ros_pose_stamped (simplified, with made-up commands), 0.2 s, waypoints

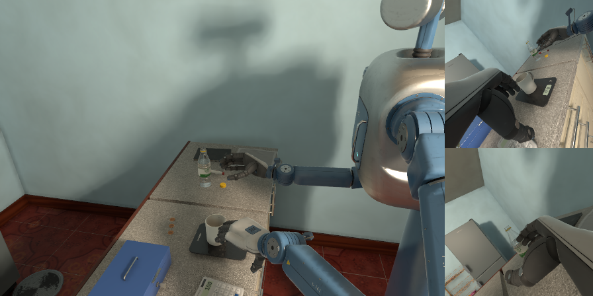R 665 -303 131, 86 49 -15, 52 -81 26, 86, tips 21 13 177, 30 120 178, 6 121 178, -17 122 173, -39 124 156. L 503 196 127, 26 -23 -94, -70 63 -35, 107, tips 21 -2 177, 30 -131 178, 6 -131 178, -18 -132 173, -39 -134 152. Camera 371 963 903, 21 -87 -45, -97 -23 -3
right_pose: {position: {x: 0.6650, y: -0.3032, z: 0.1314}, orientation: {x: -0.701, y: -0.293, z: -0.645, w: 0.083}}
right_gripper: {position: 0.0862}
right_thumb: {thumb_x: 0.0215, thumb_y: 0.0129, thumb_z: 0.1767}
right_index: {index_x: 0.0299, index_y: 0.1200, index_z: 0.1781}
right_middle: {middle_x: 0.0056, middle_y: 0.1207, middle_z: 0.1780}
right_ring: {ring_x: -0.0173, ring_y: 0.1216, ring_z: 0.1730}
right_little: {little_x: -0.0394, little_y: 0.1242, little_z: 0.1555}
left_pose: {position: {x: 0.5025, y: 0.1959, z: 0.1267}, orientation: {x: -0.400, y: 0.899, z: -0.161, w: 0.073}}
left_gripper: {position: 0.1075}
left_thumb: {thumb_x: 0.0209, thumb_y: -0.0020, thumb_z: 0.1767}
left_index: {index_x: 0.0298, index_y: -0.1309, index_z: 0.1781}
left_middle: {middle_x: 0.0056, middle_y: -0.1305, middle_z: 0.1782}
left_ring: {ring_x: -0.0177, ring_y: -0.1318, ring_z: 0.1728}
left_little: {little_x: -0.0394, little_y: -0.1336, little_z: 0.1525}

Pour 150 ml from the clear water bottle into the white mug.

right_pose: {position: {x: 0.7078, y: -0.3550, z: 0.1214}, orientation: {x: -0.701, y: -0.161, z: -0.685, w: 0.116}}
right_gripper: {position: 0.0859}
right_thumb: {thumb_x: 0.0215, thumb_y: 0.0126, thumb_z: 0.1767}
right_index: {index_x: 0.0299, index_y: 0.1194, index_z: 0.1781}
right_middle: {middle_x: 0.0055, middle_y: 0.1204, middle_z: 0.1779}
right_ring: {ring_x: -0.0174, ring_y: 0.1214, ring_z: 0.1730}
left_pose: {position: {x: 0.5017, y: 0.1961, z: 0.1265}, orientation: {x: -0.403, y: 0.898, z: -0.160, w: 0.073}}
left_gripper: {position: 0.1071}
left_thumb: {thumb_x: 0.0210, thumb_y: -0.0021, thumb_z: 0.1767}
left_index: {index_x: 0.0298, index_y: -0.1311, index_z: 0.1781}
left_middle: {middle_x: 0.0057, middle_y: -0.1308, middle_z: 0.1782}
left_ring: {ring_x: -0.0177, ring_y: -0.1321, ring_z: 0.1728}
left_little: {little_x: -0.0393, little_y: -0.1336, little_z: 0.1531}
